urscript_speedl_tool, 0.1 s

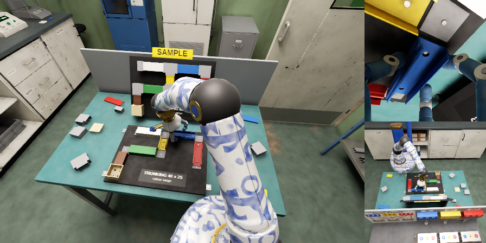R -24 654 495, 22 96 18, 14 -21 97, 49, tips 0 -35 147, 25 17 146, -27 16 146. Base. Camera 1553, 0 76 66, 100 0 0

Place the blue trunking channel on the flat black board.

speedl(in_tool([0.009, -0.005, 0.026, 0.00, 0.00, 0.00]), a=5)
rq_move(195)
set_thumb([0.000, 0.000, 0.000])
set_index([0.000, 0.000, 0.000])
set_middle([0.000, 0.000, 0.000])
set_base([0.000, 0.000, 0.00])
